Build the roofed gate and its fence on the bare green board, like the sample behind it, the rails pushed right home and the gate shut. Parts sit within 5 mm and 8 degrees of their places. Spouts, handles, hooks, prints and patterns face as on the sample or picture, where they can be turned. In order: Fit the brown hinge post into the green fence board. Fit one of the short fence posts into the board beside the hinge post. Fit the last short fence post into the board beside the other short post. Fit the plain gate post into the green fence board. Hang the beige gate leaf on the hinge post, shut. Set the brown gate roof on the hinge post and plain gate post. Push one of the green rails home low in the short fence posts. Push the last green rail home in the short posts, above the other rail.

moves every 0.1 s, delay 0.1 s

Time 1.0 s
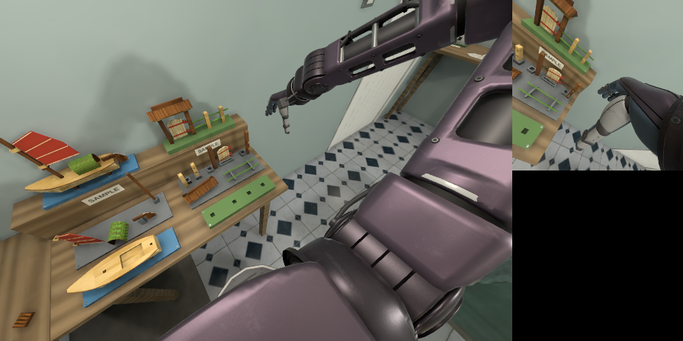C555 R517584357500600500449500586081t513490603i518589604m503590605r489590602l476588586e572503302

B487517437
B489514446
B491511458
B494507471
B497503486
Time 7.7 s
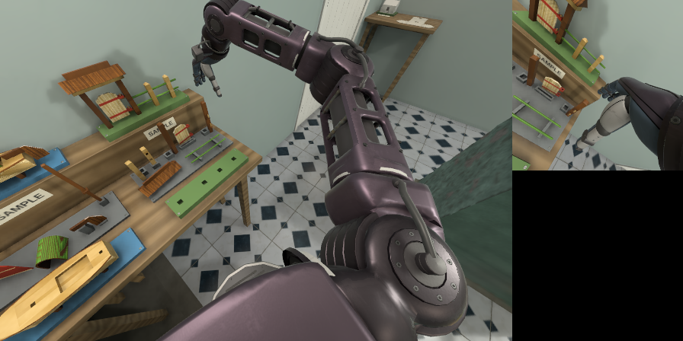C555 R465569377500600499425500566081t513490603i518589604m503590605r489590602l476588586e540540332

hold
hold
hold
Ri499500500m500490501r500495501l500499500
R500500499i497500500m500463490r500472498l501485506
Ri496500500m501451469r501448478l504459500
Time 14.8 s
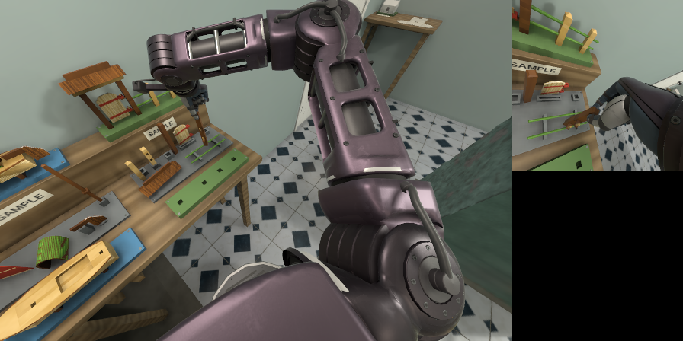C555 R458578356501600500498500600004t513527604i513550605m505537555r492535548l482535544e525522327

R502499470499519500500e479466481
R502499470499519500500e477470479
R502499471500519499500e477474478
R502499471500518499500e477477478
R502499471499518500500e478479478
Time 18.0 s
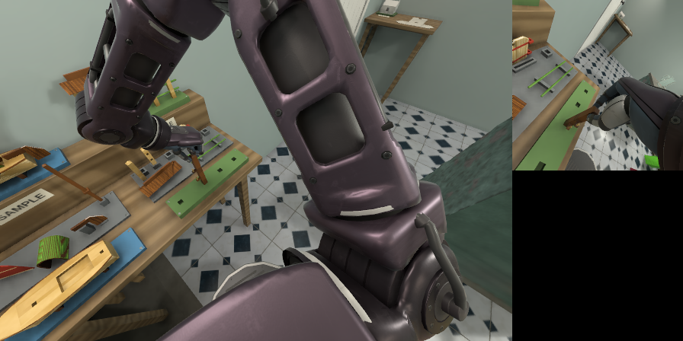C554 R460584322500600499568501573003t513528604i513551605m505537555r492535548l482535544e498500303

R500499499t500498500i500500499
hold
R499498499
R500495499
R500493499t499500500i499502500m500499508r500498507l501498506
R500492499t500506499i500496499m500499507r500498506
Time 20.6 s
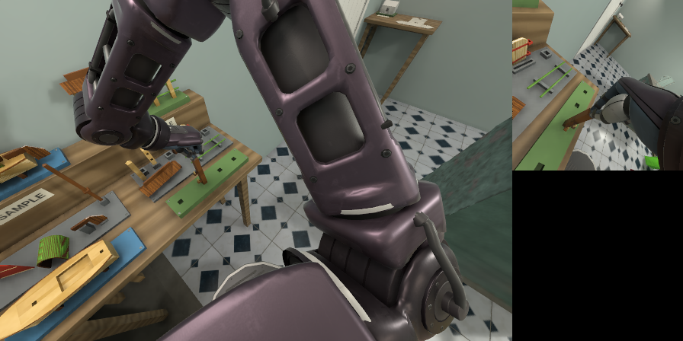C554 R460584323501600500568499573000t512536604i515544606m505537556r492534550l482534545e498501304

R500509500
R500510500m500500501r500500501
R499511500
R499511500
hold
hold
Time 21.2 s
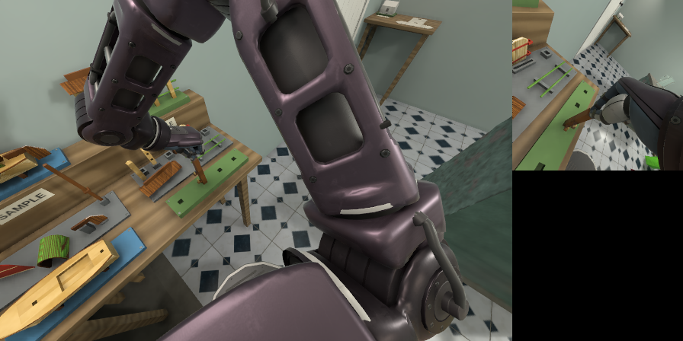C554 R460584323500600501568499573000t512536604i515543605m505537558r492535552l482533546e498501305

R499506500
R499500500l500500501e499496496
R499498500499499500500t501503499i500497499m500500501r500500501e499495495
R498496500500498500500t501493500i499506500m500500503r500500502l501499502
R495494499500495500500t500487500i498512500m500500504l501499502
R490494500500491500500t500488500i498512500r500500502
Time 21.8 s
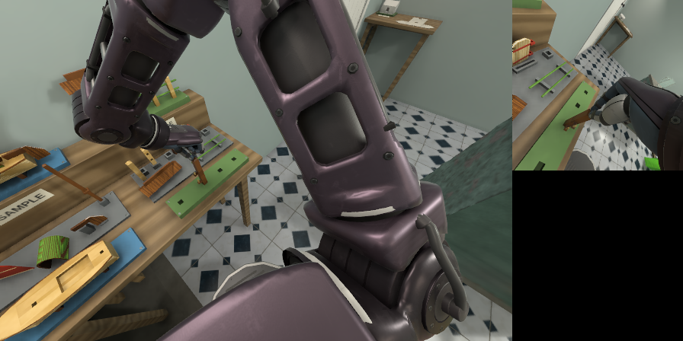C554 R459583322501600500565500576000t513531604i514548605m505537561r492534553l482533548e498499302

R485498501500486500500i499508500l500500501e499504503
R481501501500482500500r500500501l500500501e498506505
R480503501500481500500r500500501
R480503501500481500500
R480503501500481500500
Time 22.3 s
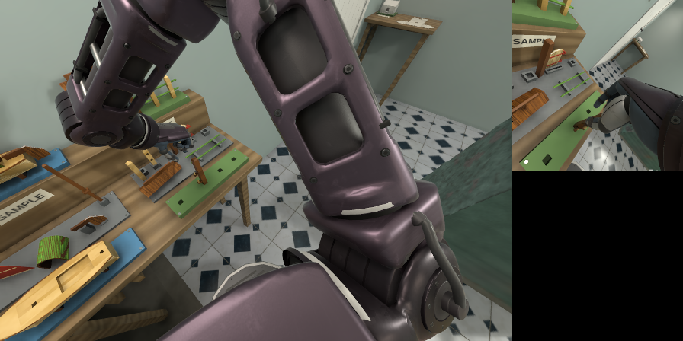C554 R450583323501600499540500592011t512523604i513556605m505537562r492534555l482532550e497502304

R480503501500481501500
R480503502500481501500e499508507
R480503502500481500500
R480504501500481500500
R480503501500481501500
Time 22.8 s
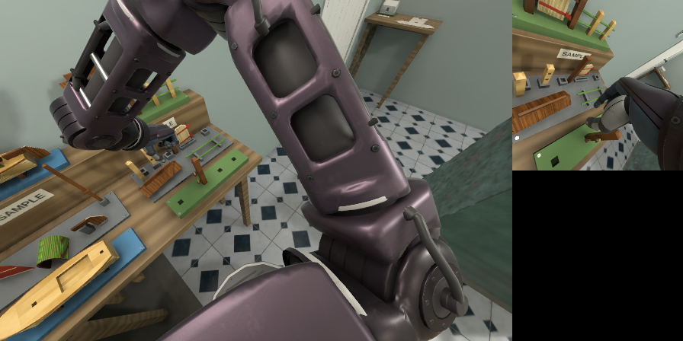C554 R440585325501600500506500600011t512523604i513556605m505537562r492534555l482532550e496505306

R480503501500481501500e501510509
R481503501500481500500e502515513
R481504501500481500500e503518516
R480503502500482501500e503519516
R480503502500481501500e503520515
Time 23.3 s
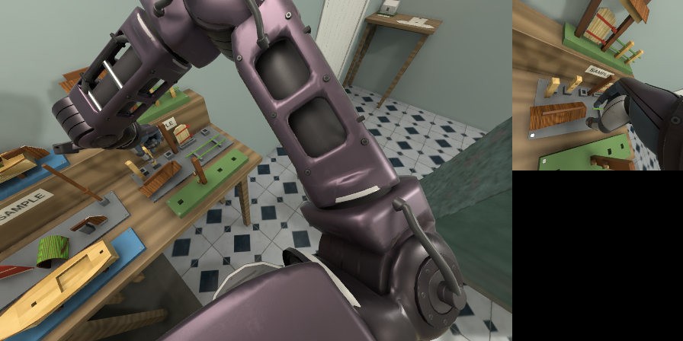C554 R429587326501600500472501596011t512523604i513556605m505537562r492534555l482532550e497513313

R480503501500481500500e502521514
R480503501500481500500
R480503501500481501500
R480503501500481501500
R480503501500481501500
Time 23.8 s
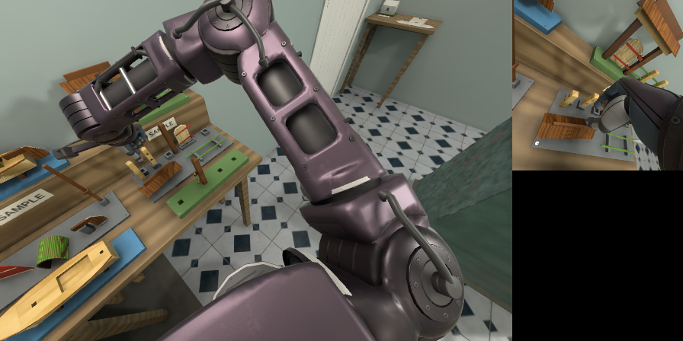C554 R419588327501600500441501581011t512523604i513556605m505537562r492534555l482532550e496521318

R480503501500481500500
R481503501500482500500
R483505500500484501500
R486507500501487501500
R491508500501491500500
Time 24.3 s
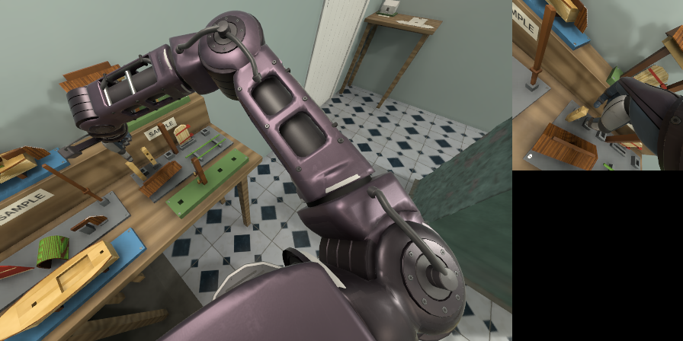C554 R410591328501600500420501559011t512523604i513556605m505537562r492534555l482532550e494529319

R496507499
R499504499500499500500
R500501499
R500500499
hold
hold
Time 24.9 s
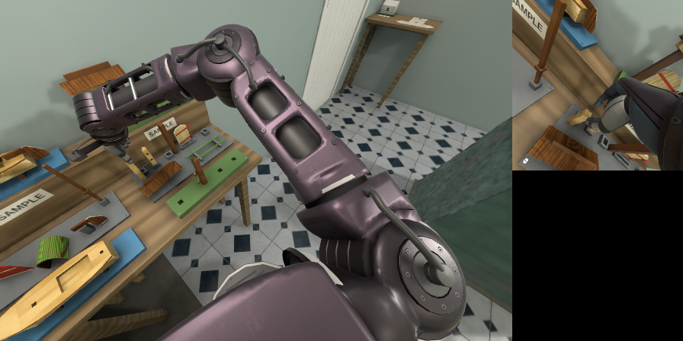C554 R409593328501600500417501556011t512523604i513556605m505537562r492534555l482532550e493531319

hold
R500501498500499501500
R501504498e501499500
R501508498
R500510498
R500509498499500500500
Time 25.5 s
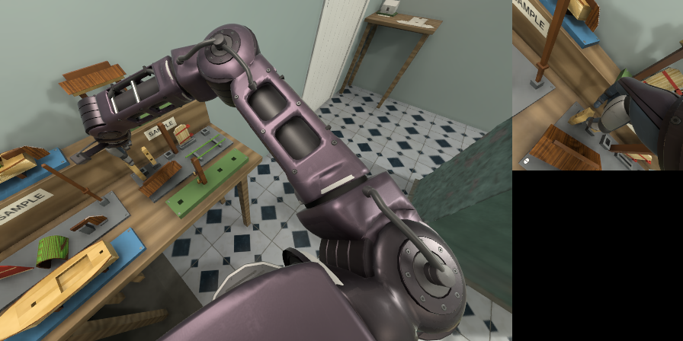C554 R409596328500600500417500556011t512523604i513556605m505537562r492534555l482532550e493531319

R500506499
hold
hold
Rt500505500i500495500
hold
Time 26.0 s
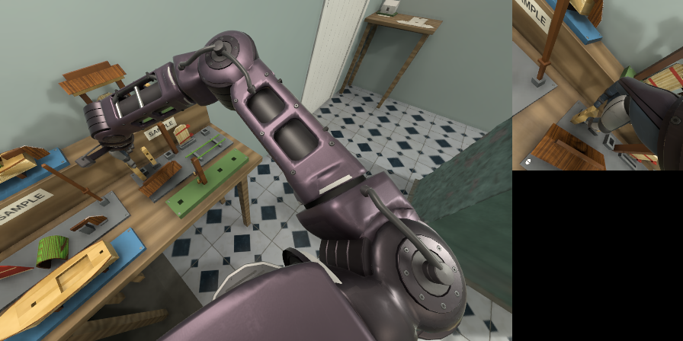C554 R409598328500600499417501555010t512523604i513555606m505537562r492534555l482532550e493533320

Rt500505500i500494500
Rt500504500i500494500
Rt501500500i500498500
Rt501505499i501494498
Rt501508498i501492497m500500497r500500498l500500498
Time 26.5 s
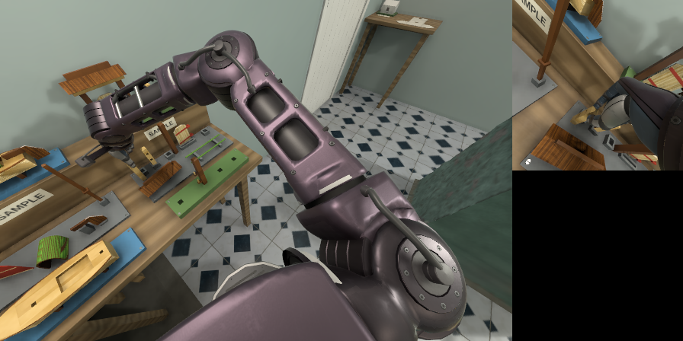C554 R409598328500600499417500555005t513526605i513550606m505537562r492534555l482532550e493533320

Rt500508497i501493497l501500498
Rt500510497i501492498r500500498
Rm500500497r500500498l501501498
Rr500500498l500500498
hold
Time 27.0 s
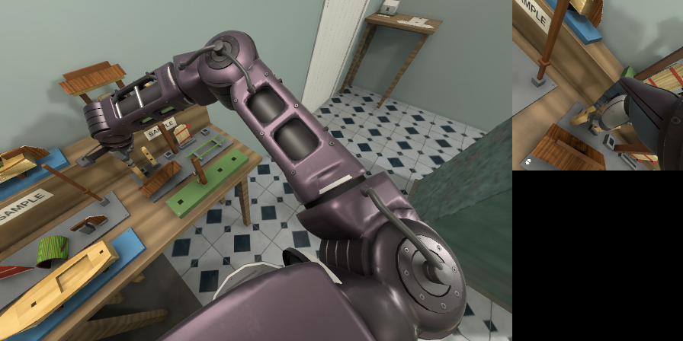C554 R409598328500600499417500555003t512528604i513550606m506537557r492534552l483533547e493533320

R500497499t501508498m500500497r500500498l500500498
R501493499
R504484499
R509475500r500501498l500501499
R518469501500502500500
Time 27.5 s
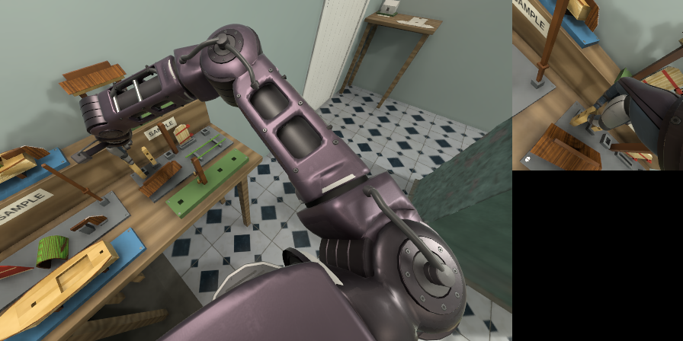C554 R411592328500600500417500555003t512528604i513550606m506537555r492534550l482533545e495529320

R527469502500503500500e527474505
R537476503500503500500e535475507
R544486504500503499500e540482509
R549495505500503499500e544489510
R551499505499503499500e546492509
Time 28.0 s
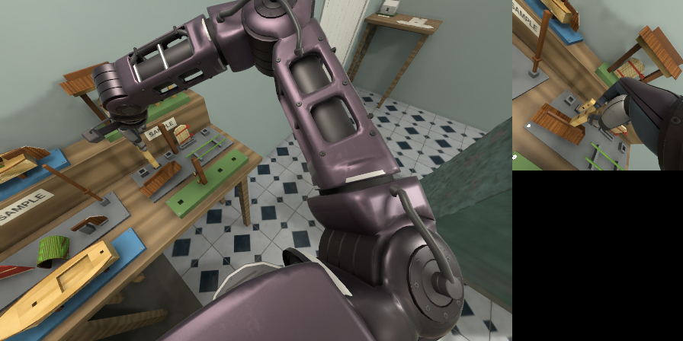C554 R430582330500600500420500560003t512528604i513550606m506537555r492535549l482534544e514519324

R551500505499503499500e548495507
R551501504500503499500e547498505
R550506504500503499500e547502503
R549510504499503499500e546506502
R546514505499503499500e543510501
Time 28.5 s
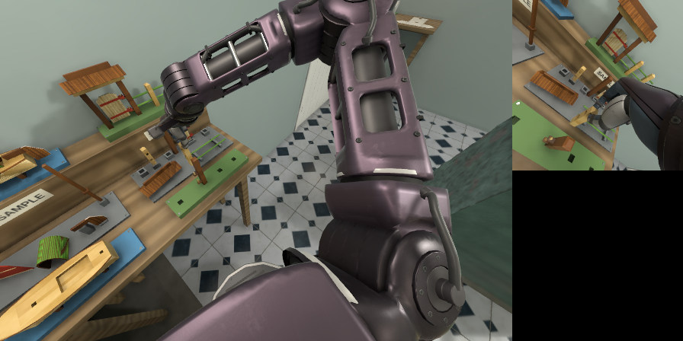C554 R456584333500600499423501564003t512528604i513550606m506537555r492535549l482534544e538519326

R542517504e540513500
R531518502500502499500
R519517501
R509513500t502508498l500501500
R503508500
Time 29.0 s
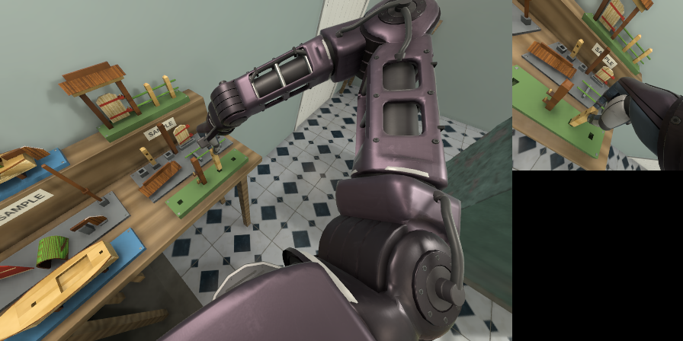C555 R471592335501600499425502566003t512528604i513550606m506537555r492535549l482534544e551525327

R500504499
R499502499
hold
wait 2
R499500499500500501500
R499500499501500502500
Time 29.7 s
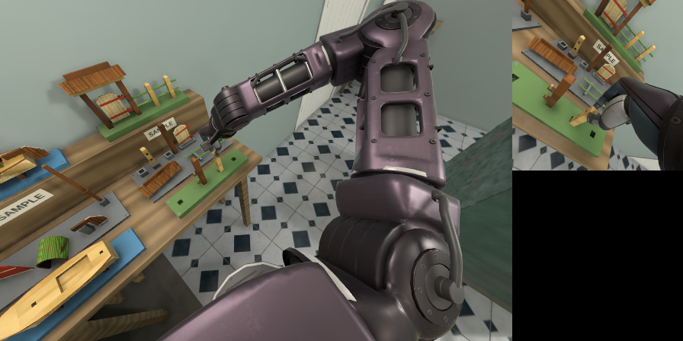C554 R471594335501600498425502566003t513528605i513550606m506537555r492535548l482535544e552526327

R500500499502500503500
R500501498503500503500
R500502498502500502500
R500502499501500501500
R499503499
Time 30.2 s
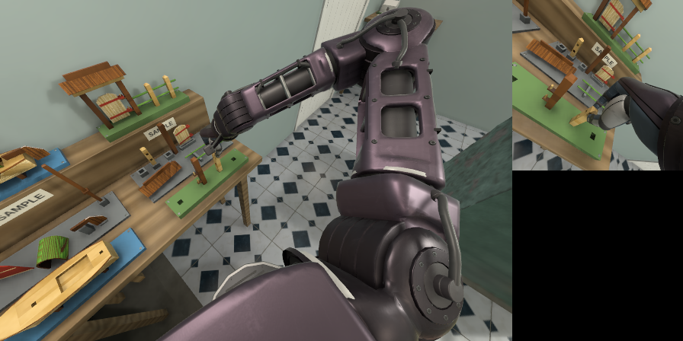C554 R471595334497600502425497566003t513528605i513550606m506537555r492535548l482535544e553528327

R499503499
R499502499
R500502499
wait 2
R500500500t501504499i501496499
Rt500499500i500499500
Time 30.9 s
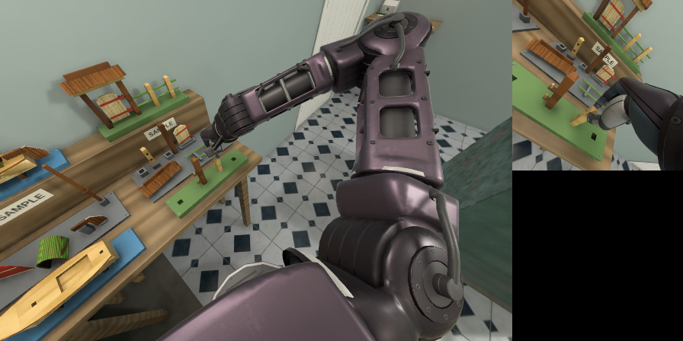C554 R471595335496600502425496566003t513528604i513550606m506537555r492535548l482535544e553529328

R500499499t500498500i500502500
R499498499t500497500i500503500
R499495499
R499493499499500499500i499502500
R499493499t500501500i499502500m500500502r500500501l500500501
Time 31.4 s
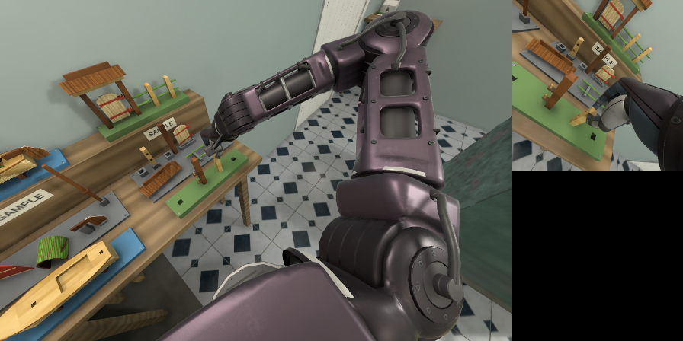C555 R471594335497600502425496566008t513524605i513553606m506537555r492535548l482535544e553528327

R499493499499500499500t500506500i501493500m500499508r500499507l501498506
R499493499499500499500i501492499
R499493499499500498500t500506500i501491499
R499494499t500505500i501493499e499492498
Rt500505500
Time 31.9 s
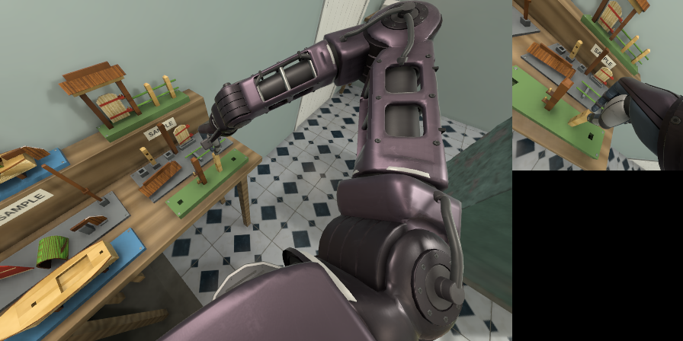C554 R471591334499600499425500566000t513530605i514545606m506536562r492534555l483533550e552525326

Rt500505500
R500501499t500504499i501495499
R500502499t501513495i502487495m500500498r500500499l500500499
R499503499t500505498i501494498m500500497r500500497l500500498
R499506499t500505498
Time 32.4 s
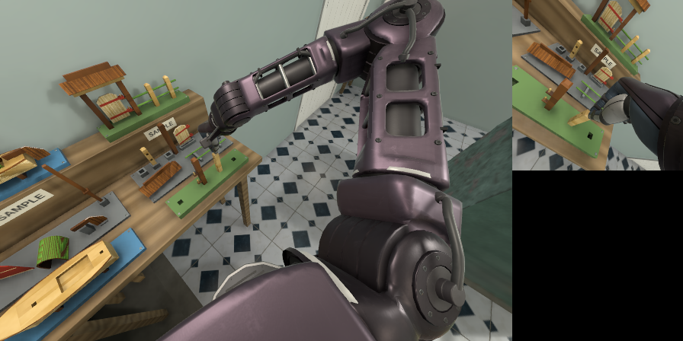C554 R471591334499600499425500566000t513534605i514542605m506536561r492534555l482533549e552525326

R499509499m500500497r500500498l500500498
R500512499t501509497i501491497r500500498
R500515500l500501499
R500517500
R501518500m500500501r500500501
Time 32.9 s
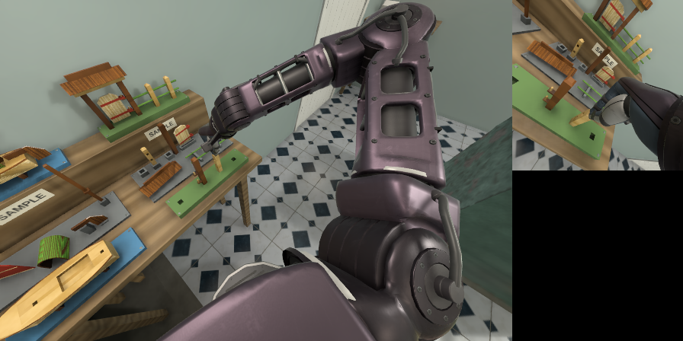C554 R470594335498600500425499566000t512533604i515540604m506536558r492534551l482533547e551527328

hold
R501514501
hold
hold
R500514501
R500516501
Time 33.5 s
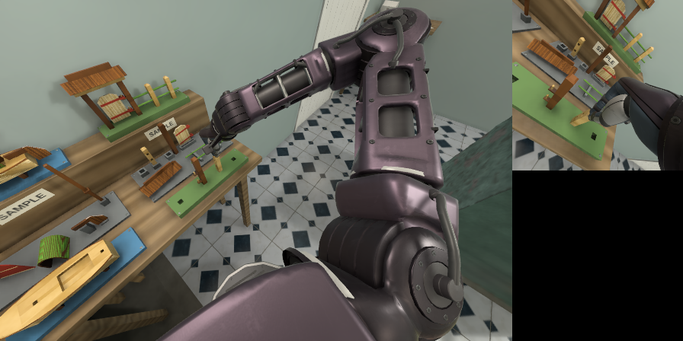C554 R470595335498600500425498566000t511532605i515539604m506536559r492534552l482534547e551528329

R501517500e501514504
R501516500e502516504
R501515501
hold
hold
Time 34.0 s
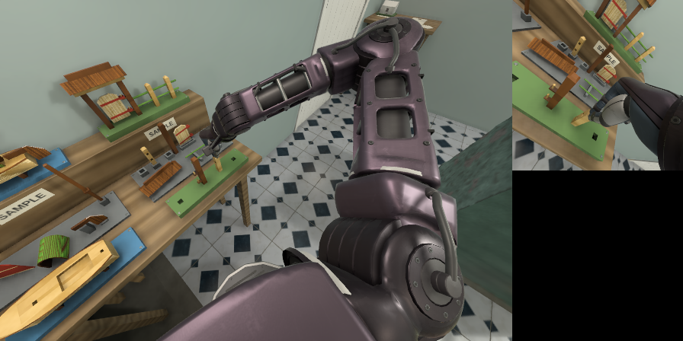C554 R470596335498600500425498566000t511531605i515539604m506536559r492534552l482534547e552531329

R501508500
R501503500t502508498i501496499
R500500501t500503499i500498499
R497498500t500499500i500501500
R486495501t500497500i499503501
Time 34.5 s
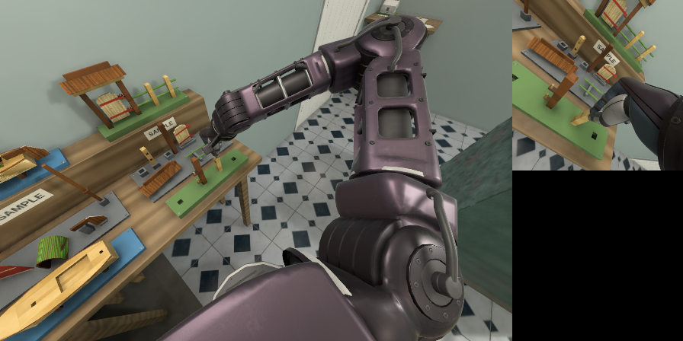C554 R470595335499600499425500566000t511531605i514540604m506536559r492534552l482534547e552530328

R474493502t501487499i498517501m500500502r500500502l500500501
R461494504t501490500
R453496505t501494500i499512500m500500503l500500501e454493503
R449496505t501500500r500500501l500500501
R449496505r500500501l500500501
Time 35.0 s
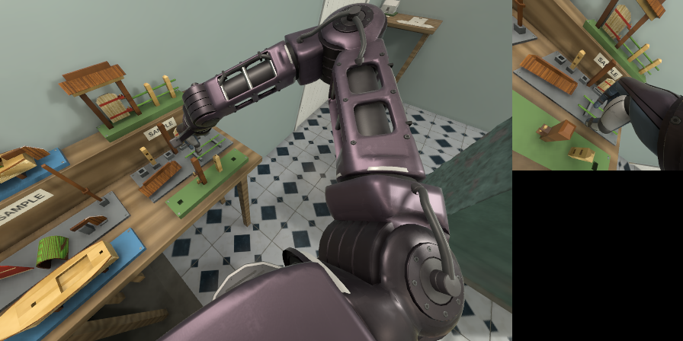C555 R450593337500600499425500566013t512521605i513556606m506536562r492534554l482534548e532527330

R450497506500501500500l500500501
R449497506l500499502
R449498505501500500500
R451498505501500500500e453507488
R457500505
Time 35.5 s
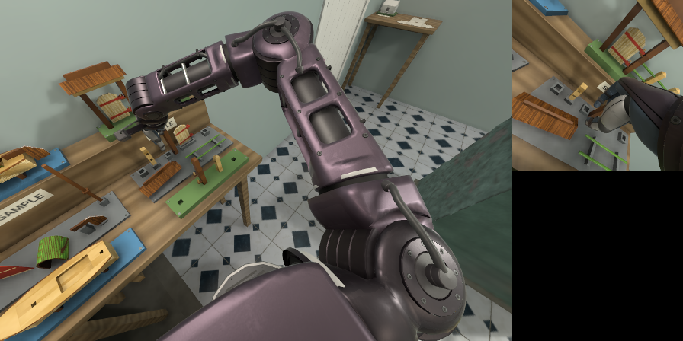C555 R424592341501600499426501567012t513522605i513557606m506536562r492534555l482533550e507530326

R466503504
R479505502501500500500
R491505500
R498503500
R500502499
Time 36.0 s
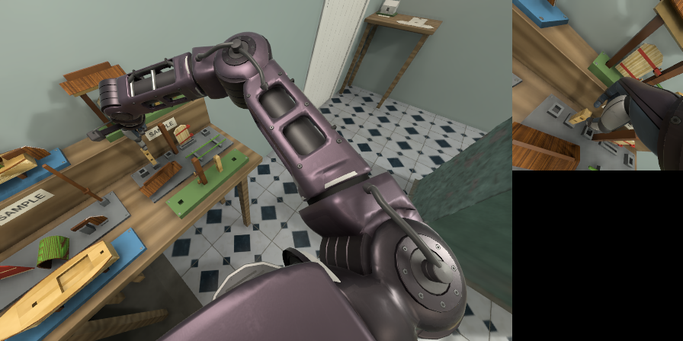C554 R414594342501600499426501567012t513522605i513557606m506536562r492534555l482533550e498534323

hold
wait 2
R500501498
R500503498501500501500
R499507498
R500509498
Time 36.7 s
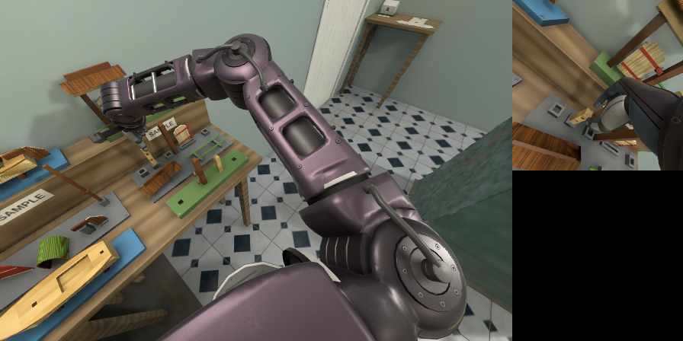C554 R414595342500600500426500567012t513522605i513557606m506536562r492534555l482533550e498535323

R500508498
R500506499
hold
hold
Rt500506500i500494500
